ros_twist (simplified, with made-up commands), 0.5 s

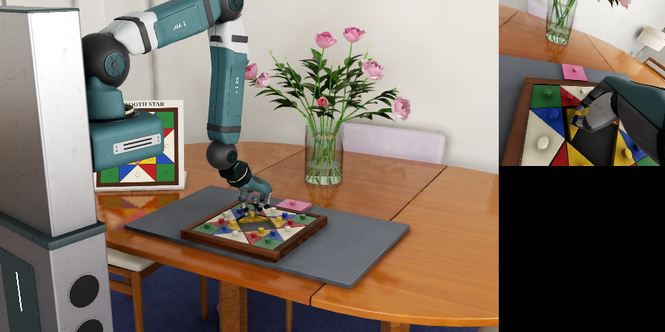R 507 8 749, 12 29 -95, 90 -44 -2, 4, tips 16 32 124, 16 58 125, 7 44 70. Base. Camera -628 -1034 1338, 70 65 -29, 68 -73 -1

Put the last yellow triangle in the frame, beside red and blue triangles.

twist: {linear: {x: 0.013, y: 0.023, z: 0.002}, angular: {x: 0.04, y: -0.02, z: 0.01}}
gripper: {position: 0.001}
thumb: {thumb_x: -0.001, thumb_y: -0.003, thumb_z: 0.002}
index: {index_x: 0.000, index_y: 0.003, index_z: 0.002}
middle: {middle_x: 0.000, middle_y: 0.000, middle_z: 0.000}
cmd_vel: {linear: {x: 0.000, y: 0.000}, angular: {z: 0.000}}
